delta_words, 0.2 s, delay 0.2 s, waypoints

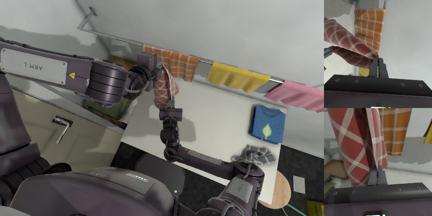R -11 714 291, 7 27 96, 100 -1 -7, 2. L -52 455 324, 33 61 72, 15 -78 60, 2. Base. Camera 988, -8 94 32, 100 9 0

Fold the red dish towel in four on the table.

R near 1 tipaway 0 close 1 L right 0 open 1 B500500500
